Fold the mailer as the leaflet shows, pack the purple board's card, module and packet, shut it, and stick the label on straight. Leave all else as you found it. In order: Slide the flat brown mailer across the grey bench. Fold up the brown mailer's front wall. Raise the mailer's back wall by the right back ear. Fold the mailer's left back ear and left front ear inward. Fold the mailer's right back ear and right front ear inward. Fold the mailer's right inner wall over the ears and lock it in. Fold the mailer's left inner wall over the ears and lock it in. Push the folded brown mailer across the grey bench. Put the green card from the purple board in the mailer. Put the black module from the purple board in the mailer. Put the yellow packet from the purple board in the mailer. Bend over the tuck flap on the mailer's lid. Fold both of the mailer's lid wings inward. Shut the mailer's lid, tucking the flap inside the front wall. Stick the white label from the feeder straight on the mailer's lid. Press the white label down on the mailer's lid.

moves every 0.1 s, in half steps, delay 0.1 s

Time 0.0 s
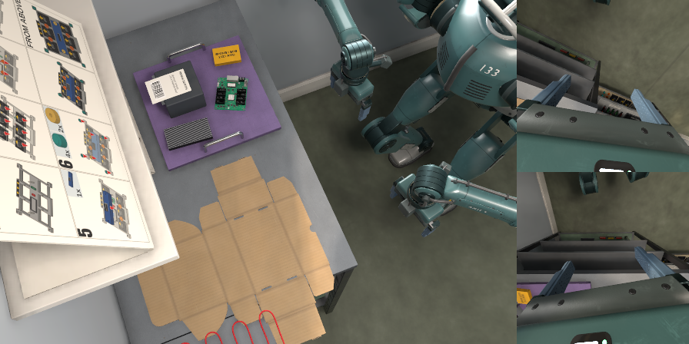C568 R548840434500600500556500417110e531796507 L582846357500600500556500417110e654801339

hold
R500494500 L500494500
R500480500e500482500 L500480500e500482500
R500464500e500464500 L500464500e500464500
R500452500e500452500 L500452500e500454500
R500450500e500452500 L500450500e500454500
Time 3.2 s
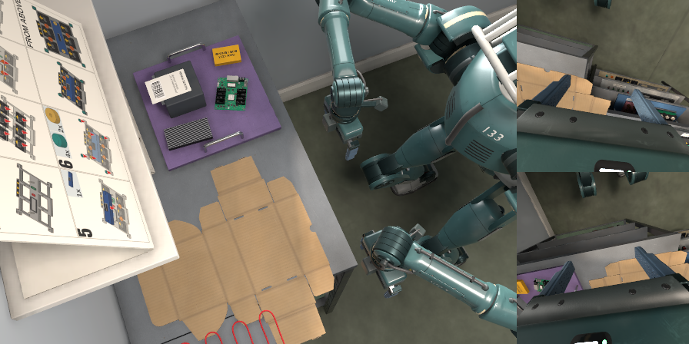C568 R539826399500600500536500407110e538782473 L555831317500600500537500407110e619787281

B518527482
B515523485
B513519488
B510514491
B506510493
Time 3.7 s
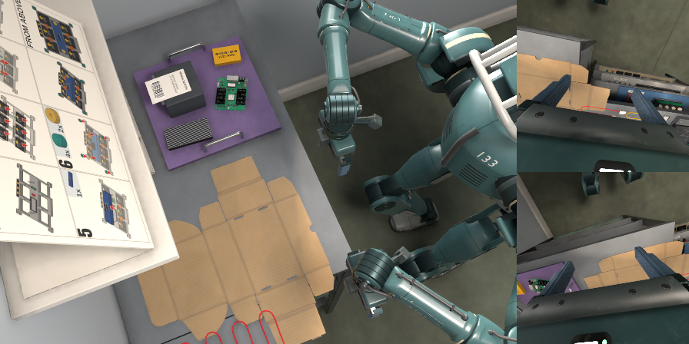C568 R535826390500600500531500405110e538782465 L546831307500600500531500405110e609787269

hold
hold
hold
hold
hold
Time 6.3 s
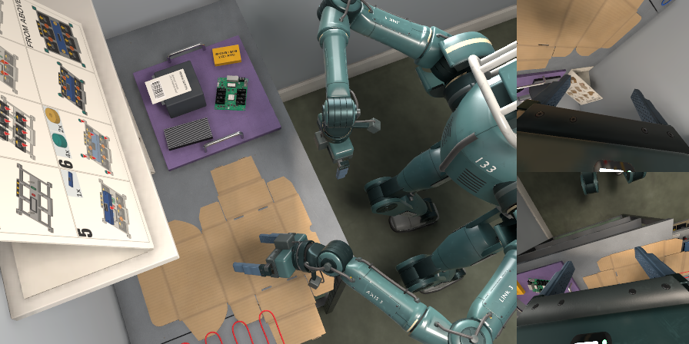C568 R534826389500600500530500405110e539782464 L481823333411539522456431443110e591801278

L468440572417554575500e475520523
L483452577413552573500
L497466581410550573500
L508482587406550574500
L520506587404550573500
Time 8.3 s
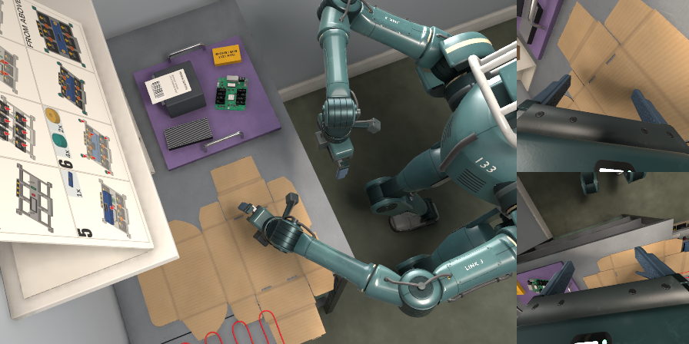C568 R534826389500600500530500405110e539782464 L488860357467586539566551444110e573806303

L487510431444528507500e493498517
L489504437450524505500e495494515
L490500441457520503500e497492511
L491494449463516501500e498494510
L492492459470514500500e495500510
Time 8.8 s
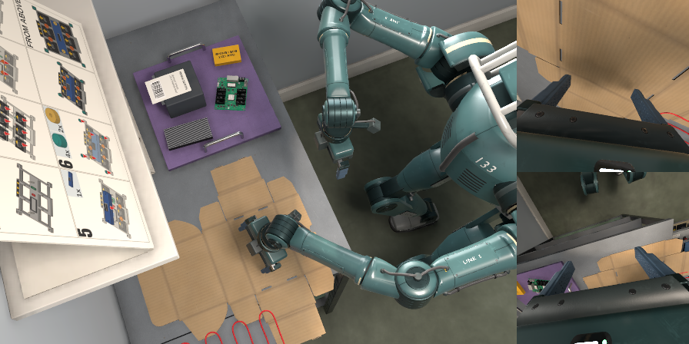C568 R534826389500600500530500405110e539782464 L484863338465594501544517412110e571805307

L495494467476510500500e498496507
L496498474480506499500e500496508
L495494483486504499500e498502507
Le500502503
hold
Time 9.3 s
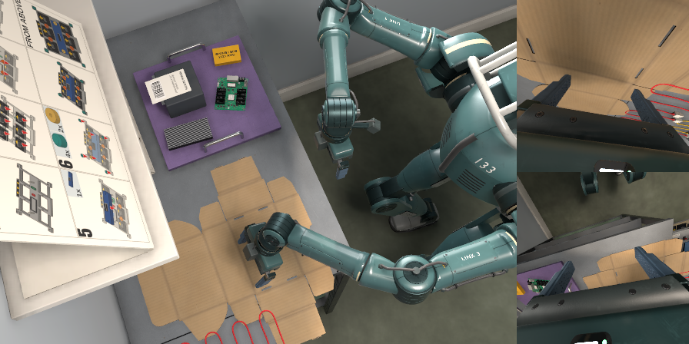C568 R534826389500600500530500405110e538781464 L483861331465593486537500407110e571805309

hold
L500502500
hold
L501506499
L501522499
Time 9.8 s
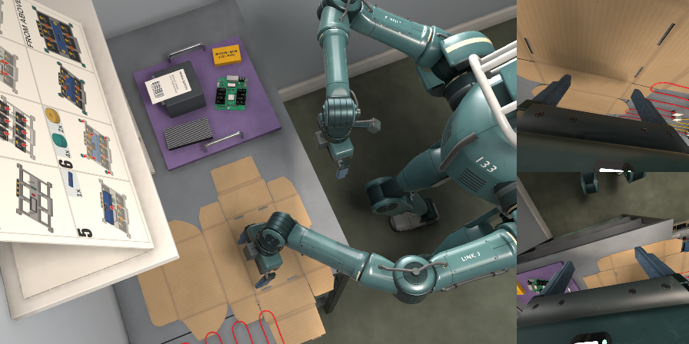C568 R534826389500600500530500405110e538781464 L483862331465593486537500407110e571805309

L500532500
L500532500
L500526500
L500522500
L500518500
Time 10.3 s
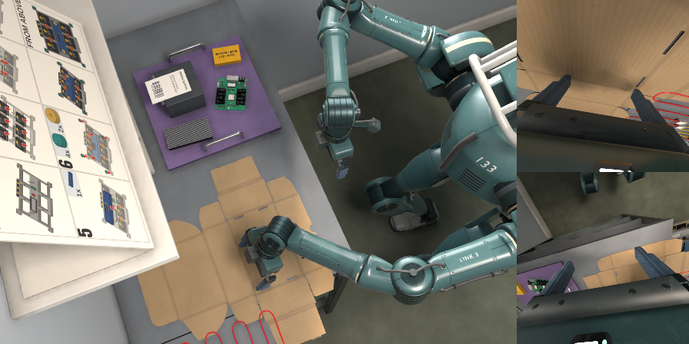C568 R534826389500600500530500405110e538781464 L483869331465593486537500407110e571809309

L500510500
hold
hold
L500506500
L500510500
L500510500
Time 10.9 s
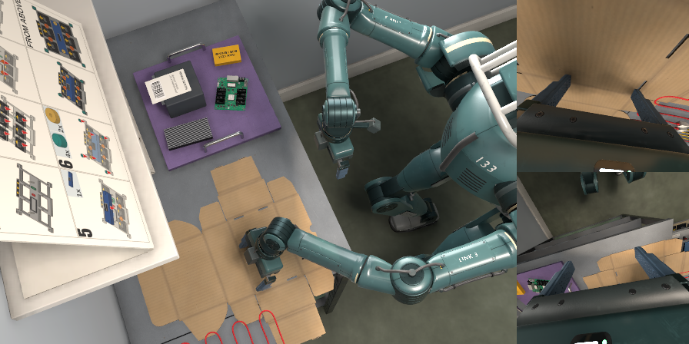C568 R534826389500600500530500405110e538781464 L483871331465593486537500407110e571810309

L500510500500502500500
hold
hold
R504518496497534497460 L528512513502502496500
R510536493493570495460 L555512526503506492500
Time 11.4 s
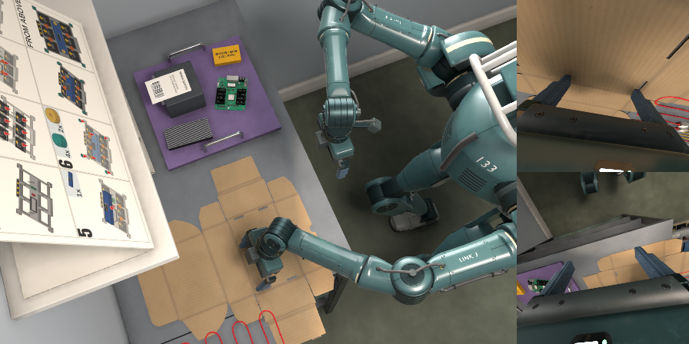C568 R534826389500600500528500404110e538782465 L483871331465592486537500407110e571809308

R515546492492586494460 L575514538503506489500
R515544492489586494460 L579516539505506488500
R513544491489586494460e505508517 L579516539505506488500
R513544491490588492460e505504514 L580518538505508488500
R515542492492588494460 L573518534505506488500
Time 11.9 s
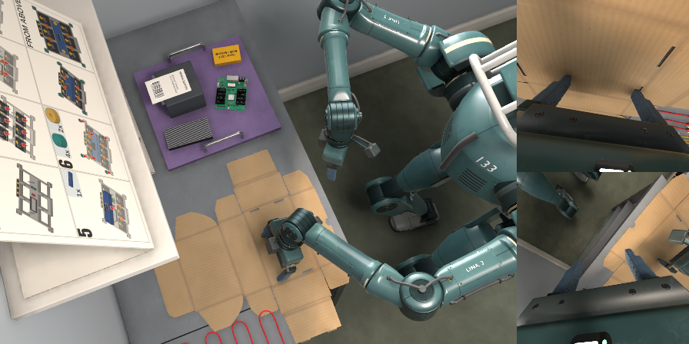C568 R538838387501600490454492412068e539785468 L501871339471595490532500405110e575807298

R515542492492586494460 L562520530503504489500
R513544491492586494460 L539518519503504492500
R513544491490588492460 L521518508502502493500
R513544491489588494463e500500497
R515544492489586494500e499500493
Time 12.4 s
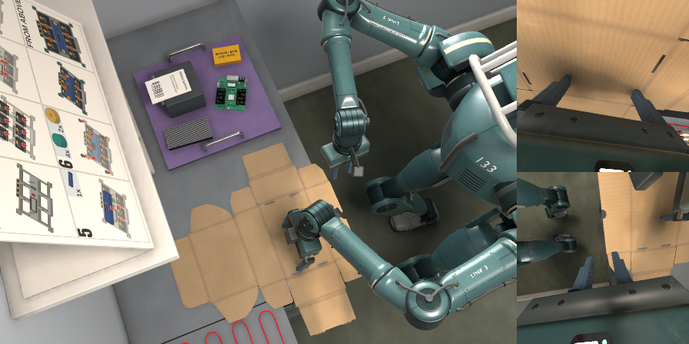C568 R542849385496598483405491472023e539787469 L510871344474596492529500404110e577807296

R515542492492586494500 L507518502
R515542492492586494500
R512540492492580494500
R512536492492572494500
R510530493493560495500
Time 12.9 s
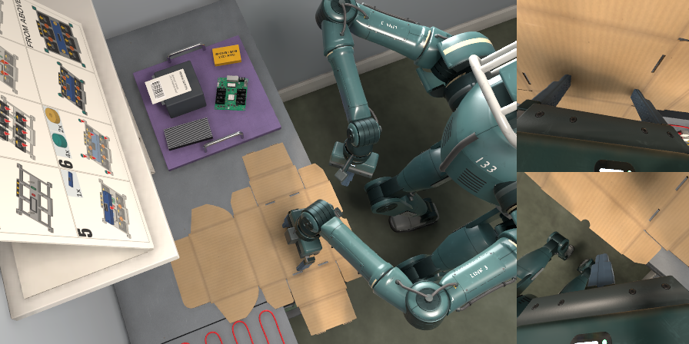C568 R545860383487597481410497544000e536789464 L511871344475596493529500404110e577807296

R506522495496546496500e494504478
R503512497497526497500 Le499500501
hold
hold
hold
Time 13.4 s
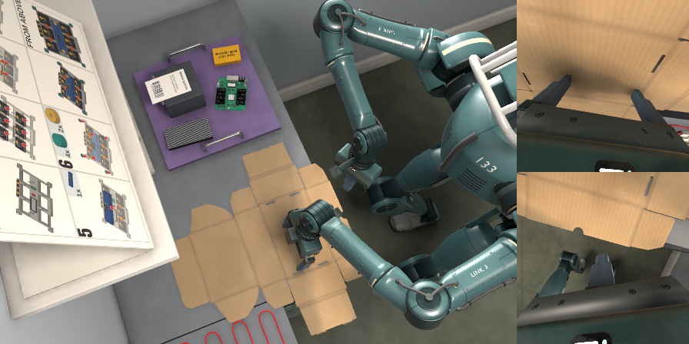C568 R547864382484597482426500567000e535790462 L511871344475596493529500404110e577806296

L529520511502506496500
L549522518502512496500
L543522515
hold
hold
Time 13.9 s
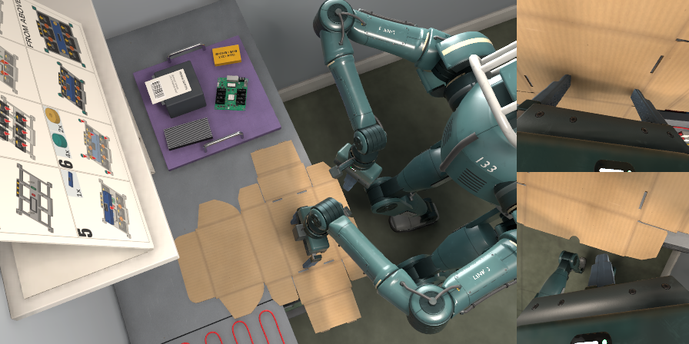C568 R547864382484597482426500567000e535790462 L516871346474596494524500403110e578805293

L510522502
R497504500499498501500 L510520502
R497518503493494507500 L504504502
R497536506485488511500 L497488500
R497550506478482514500 L483482499501494499500
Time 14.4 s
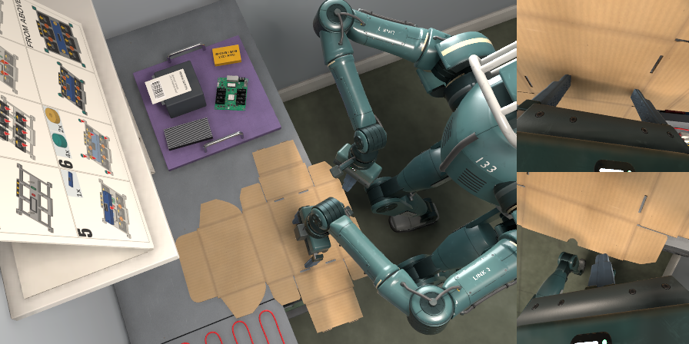C568 R546868382481595476423500564000e536793465 L516870346476597494524500403110e578805293

R498556504475478517500 L472484499500488500500
R497556503475478517500 L475502499500488500500
R496556501477482516500 L483514499500492500500
R497556503481484512500e514552536 L490526498500496500500e497508506
R496552501484486509500e513542526 L493532498e497514503
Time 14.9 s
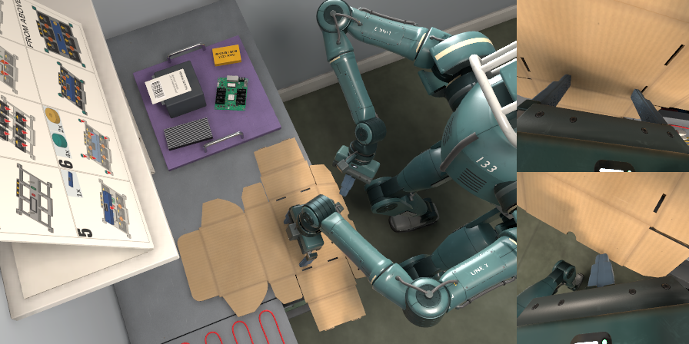C568 R544879382472583451413499549000e539807477 L512869346477597491532499405110e576804298

R485544498494492503500e505526509 L492542497
R475528496502498496500e499506496 L490550495
R480488499509496492500 L489550497
R486442502510490493500 L489550497
R476412500510488496500e510402505
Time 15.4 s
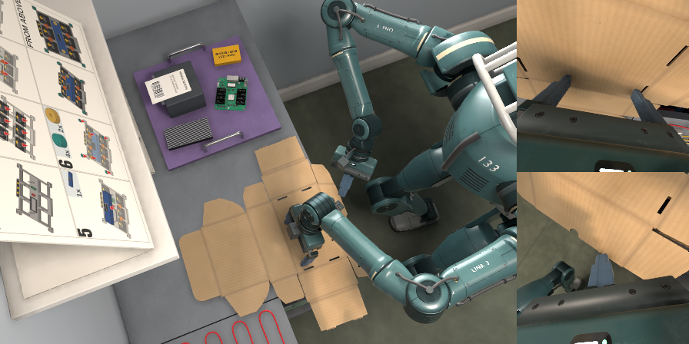C568 R544876383477582448409500541000e541803480 L511870345476597492533500406108e576805297

R459404494509486498500e515400502
R450420489510482496500e514418495
R443436487510482496500e509444489
R433456485509482498500e501464483
R429476484509482498500
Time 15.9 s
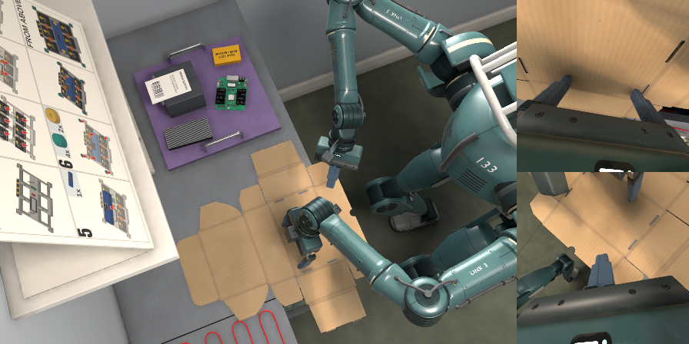C568 R531856381486587452404499527000e543785478 L511871345476597492533500406108e576806297

R430496482506484497500
R436512483504490499500
R446522484
R458524487
R474520492
